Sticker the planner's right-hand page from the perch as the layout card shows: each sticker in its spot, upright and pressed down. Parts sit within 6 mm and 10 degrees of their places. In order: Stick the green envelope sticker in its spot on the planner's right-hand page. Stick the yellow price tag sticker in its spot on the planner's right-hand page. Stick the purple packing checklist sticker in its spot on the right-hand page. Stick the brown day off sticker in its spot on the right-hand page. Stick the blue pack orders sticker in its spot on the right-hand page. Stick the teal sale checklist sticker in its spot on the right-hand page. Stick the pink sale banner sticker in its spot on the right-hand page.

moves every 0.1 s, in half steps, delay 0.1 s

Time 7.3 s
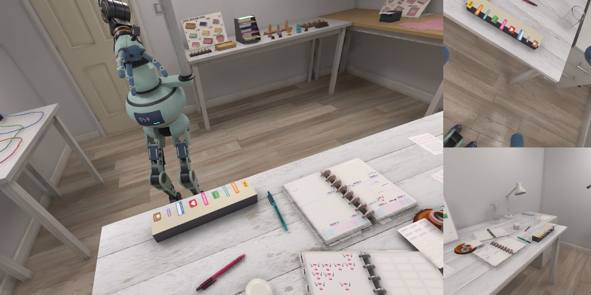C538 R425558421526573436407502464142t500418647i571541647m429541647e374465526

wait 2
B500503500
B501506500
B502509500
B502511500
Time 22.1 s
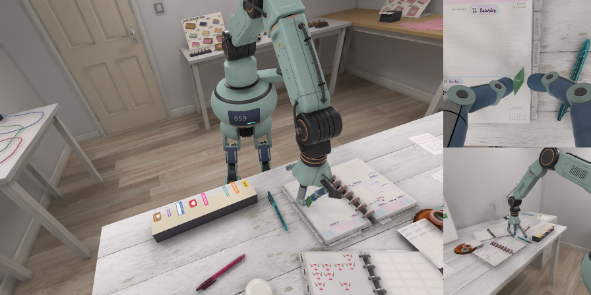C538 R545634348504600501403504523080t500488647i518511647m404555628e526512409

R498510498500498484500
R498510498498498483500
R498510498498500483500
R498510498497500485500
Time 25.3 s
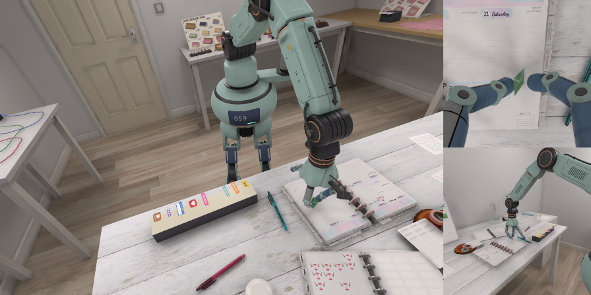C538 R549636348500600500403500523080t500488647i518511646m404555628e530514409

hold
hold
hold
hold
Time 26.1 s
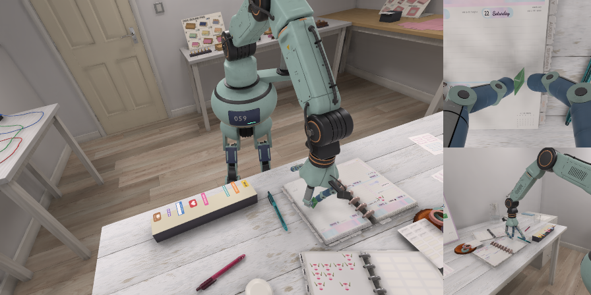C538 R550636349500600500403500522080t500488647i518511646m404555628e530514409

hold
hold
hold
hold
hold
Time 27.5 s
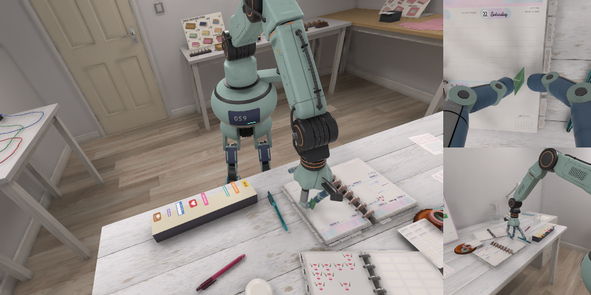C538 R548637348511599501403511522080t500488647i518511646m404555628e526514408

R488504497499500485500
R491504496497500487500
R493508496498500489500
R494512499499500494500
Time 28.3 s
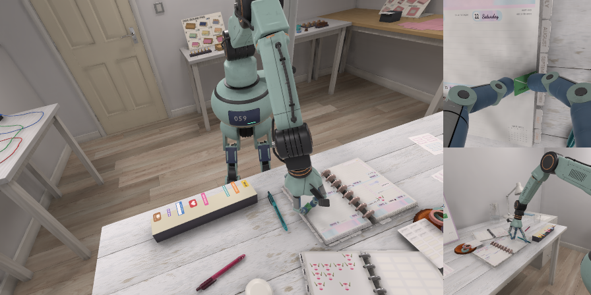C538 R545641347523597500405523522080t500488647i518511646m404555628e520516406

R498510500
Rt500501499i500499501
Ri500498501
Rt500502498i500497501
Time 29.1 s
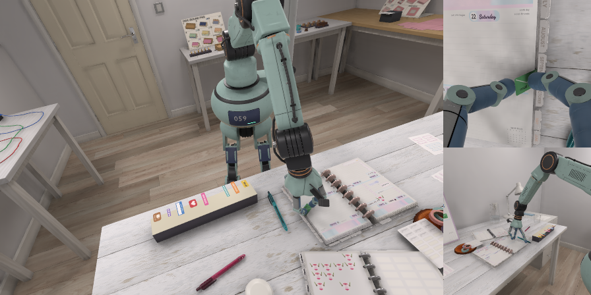C538 R545641347521598499405521522080t500489645i519510648m404555628e521516406

R516484503502500517500t500499501i499499498
R496506499499500496500i499503499
Ri500504500
R492504498
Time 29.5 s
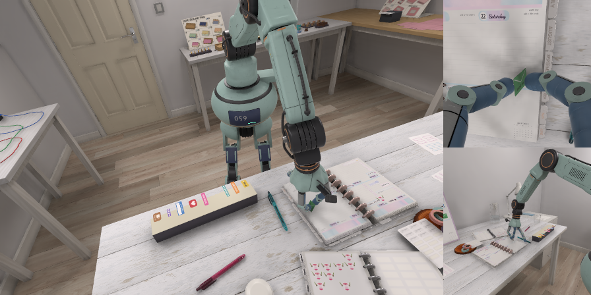C538 R546640348518598499404518522079t500489646i518508646m404555628e524514407

hold
R500500500
R500500500502500502500
R511488505502500517500
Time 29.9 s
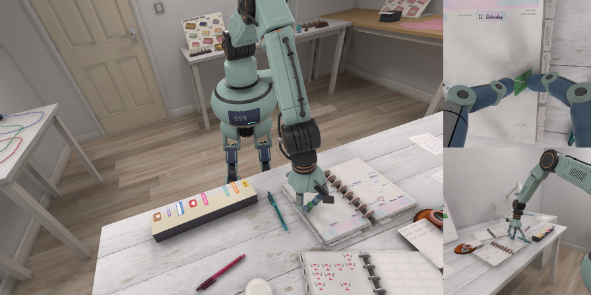C538 R546640348518598499404518522080t500489646i518510646m404555628e523515407

R525476508504500536500
R523478505501500531500
hold
R500498500
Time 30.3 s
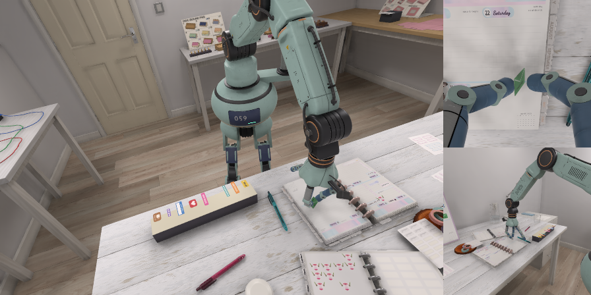C538 R550636349501600500403501522080t500489646i518510646m404555628e529514409

hold
hold
hold
hold
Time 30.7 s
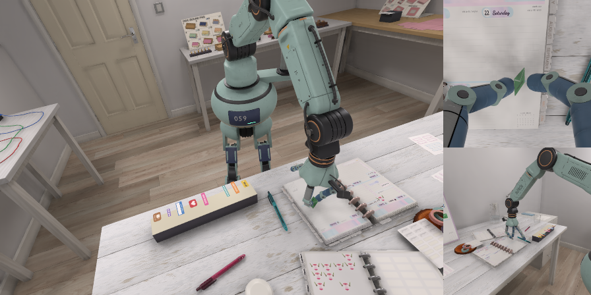C538 R550636349500600500403500522080t500489646i518510646m404555628e530514409

hold
hold
hold
hold
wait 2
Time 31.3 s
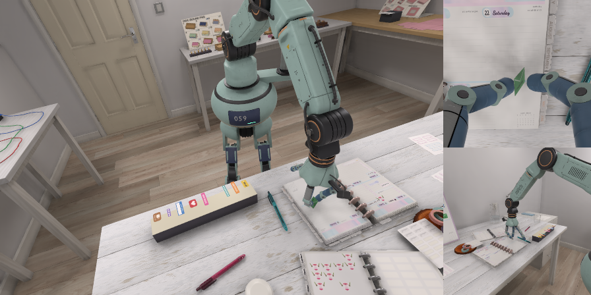C538 R550636349500600500403500522080t500489646i518510646m404555628e530514409

hold
hold
hold
hold
hold
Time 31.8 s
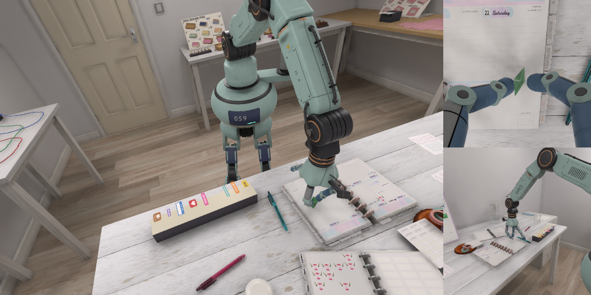C538 R550636349500600500403500522080t500489646i518510646m404555628e530514409

hold
hold
hold
hold
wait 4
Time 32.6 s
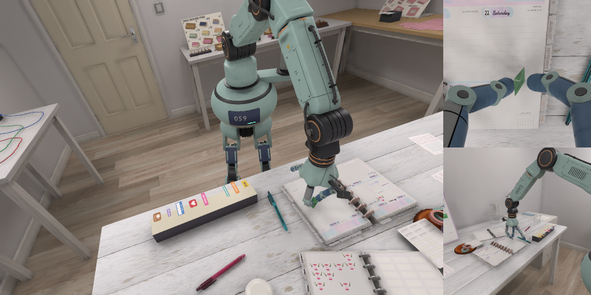C538 R550636349500600500403500522080t500489646i518510646m404555628e530514409

hold
hold
hold
hold
hold
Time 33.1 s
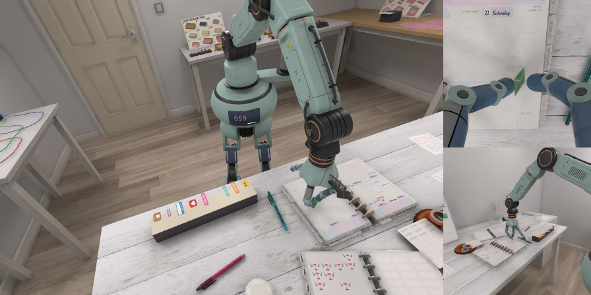C538 R550636349500600500403500522080t500489646i518510646m404555628e530514409

hold
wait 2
R496500499501500496500
R493502496502500490500
R491504496503500486500
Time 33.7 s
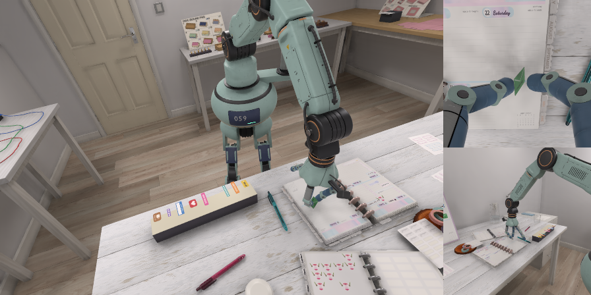C538 R549636349501600501403501522080t500489646i518510646m404555628e529514409

R491504496503500484500
R490504498501500484500
R490504498501500486500
R490504498501500486500
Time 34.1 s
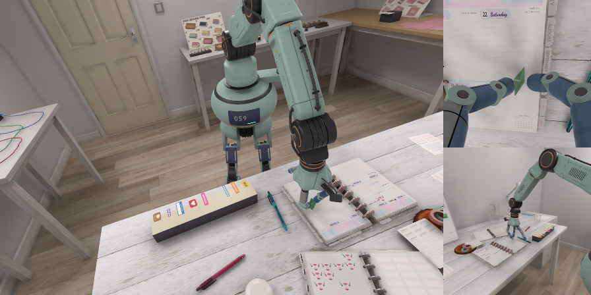C538 R548637348512599502403511522080t500489646i518510646m404555628e525514407

R491504496499500485500
R493506496499500487500
R492508498498500489500
R494510499
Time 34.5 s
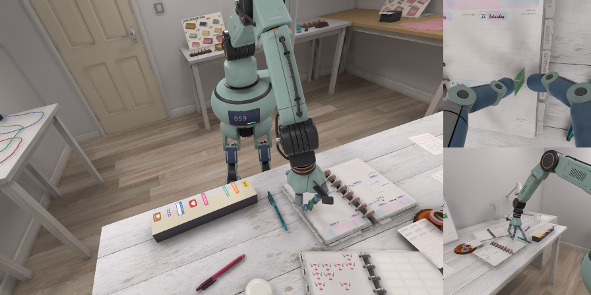C538 R546638347522598502405521522080t500489646i518510646m404555628e521515406

R496510499
R500508500500500498500
hold
hold
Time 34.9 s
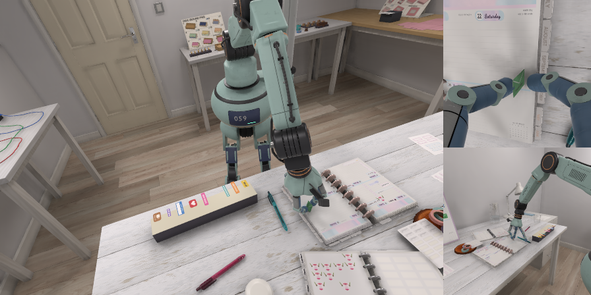C538 R545640347525597502405524522080t500489646i518510646m404555628e520516406

hold
R498506500
R498510500
R498512500
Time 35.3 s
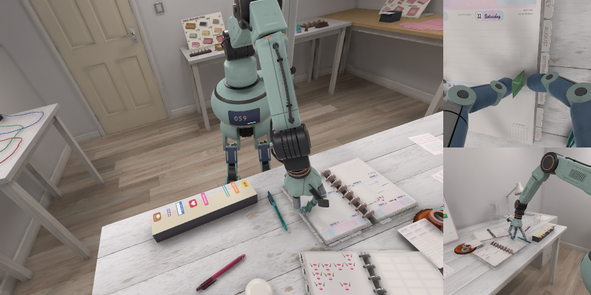C538 R545641347525597502406524522080t500489646i518510646m404555628e520517405

R498512500
hold
hold
Ri502501502
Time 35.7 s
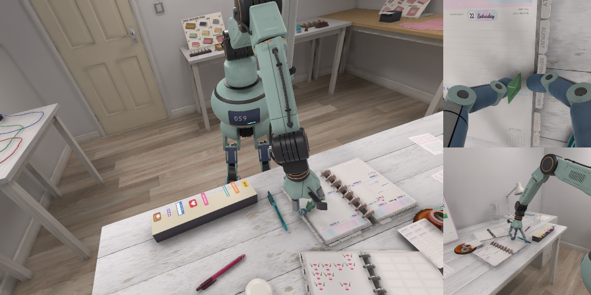C538 R545643347525597502406524522079t500489646i517510646m404555628e520518405

Ri502502502
Ri503502503
R502502500499500504500i504503502
R502504500499500506500
R502504500499500506500i505504502
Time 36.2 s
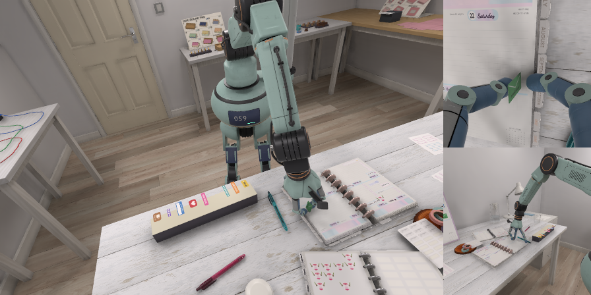C538 R545643347524597501405523522079t500489646i517510647m404555628e520518405

R500504500498500508500i506504501
R500504500498500508500i506504501
R502504500498500508500
R502502500498500508500i500499500
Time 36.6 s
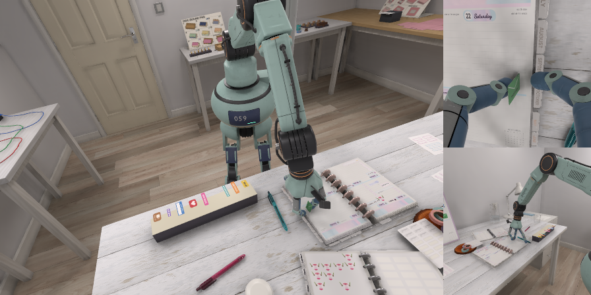C538 R545643347519598500404518522083t500489646i522513648m404555628e522518405

R502500500498500508500i497497499
R500500500497502505500i496497499
R500502500497502505500
R502502500496500507500i497499499
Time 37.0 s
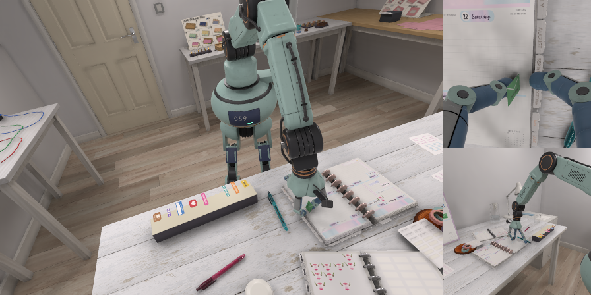C538 R545643347514599498404514522081t500489646i520511647m404555628e523517406

R502500500498500508500
R500500500499500506500i498499500
R500502500497500505500i497498499
R500502502497500505500
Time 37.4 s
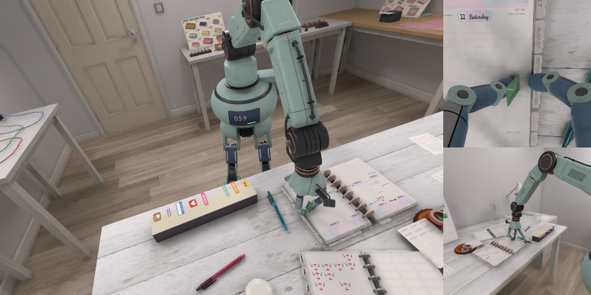C538 R545644347509600496403509522080t500489646i518511647m404555628e525517406

R502500502497500505500i499498500
R502500500
Ri500498500
Ri500498499
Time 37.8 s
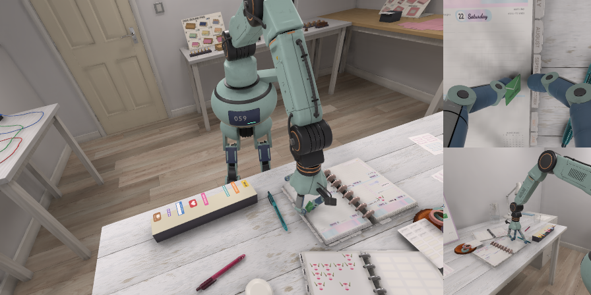C538 R545644347506600494403507522080t500489646i518511647m404555628e526516407

Ri501498499
R502498500i501498498
R503486503500500498500
R509474504503500497500t500499501
R516472503506500501500i498498500
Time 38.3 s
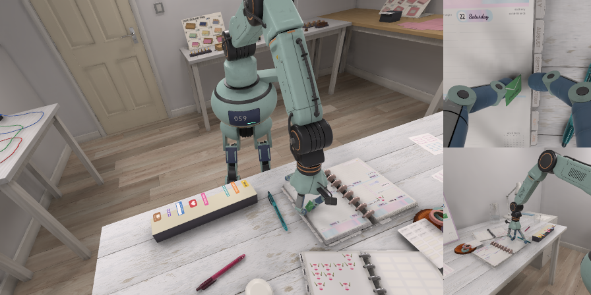C538 R545642347506600494403508522080t500489646i520510646m404555628e526515407

R521476505508500508500i495496500
R519484506508500512500i493496500
R516488503506500510500i491496500
R508494502503500505500i492497499
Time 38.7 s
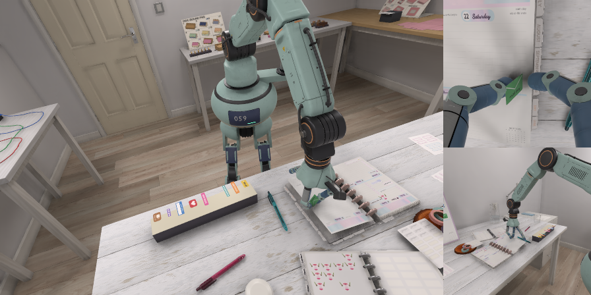C538 R549637348502600499403502522080t500488647i519510647m404555628e529514409

Ri494498498
Ri499499497
Ri505502498
Ri509503499
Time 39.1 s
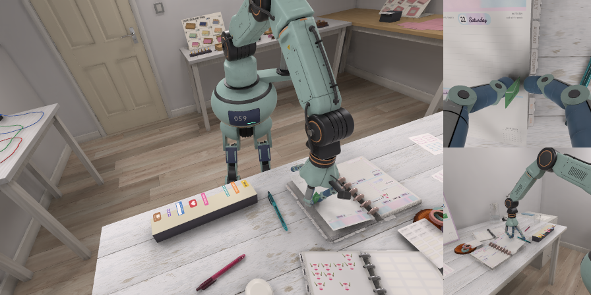C538 R550636349500600500403500522077t500488647i514509647m404555628e530514409

Ri510503499
Ri503501501
Ri498500501
hold
